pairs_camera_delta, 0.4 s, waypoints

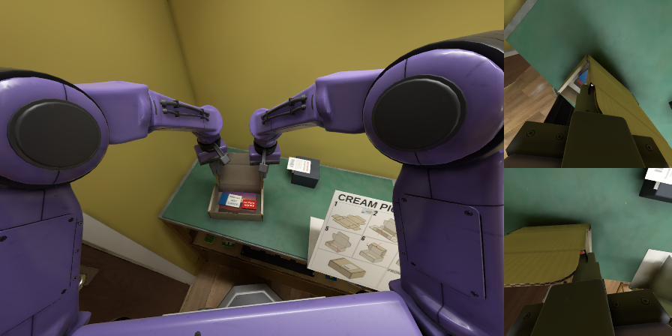R 39 20 609, 0 65 76, 100 -5 5, 2. L -134 9 619, -3 65 76, 89 -33 32, 2. Base. Head -5 50. Camera 1517, 0 -64 -77

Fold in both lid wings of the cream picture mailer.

R: position x=-9 y=+0 z=+0 rotation rx=-0.3 ry=+11.8 rz=+12.6 grip=+1 | L: position x=-2 y=+0 z=+0 rotation rx=-0.2 ry=+3.1 rz=+2.6 grip=+1 | base forward=+0 left=+0 turn_left=+0.0
